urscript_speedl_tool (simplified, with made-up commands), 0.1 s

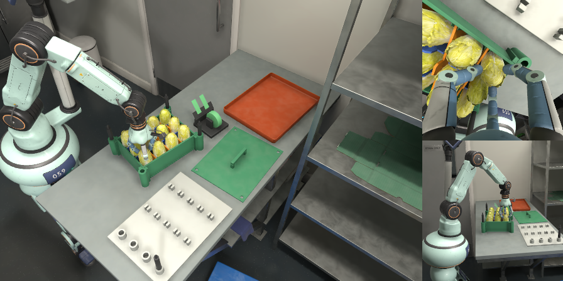R -261 1024 866, 0 100 0, -68 0 -74, 42, tips 0 -29 147, 25 15 146, -25 15 146. Base. Camera 1152, 0 74 67, 100 -1 0

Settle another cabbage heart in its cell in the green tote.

speedl(in_tool([0.000, 0.000, 0.000, 0.00, 0.00, 0.00]), a=5)
rq_move(183)
set_thumb([0.000, -0.054, 0.020])
set_index([0.051, 0.037, 0.020])
set_middle([-0.052, 0.038, 0.020])
set_base([0.000, 0.000, 0.00])
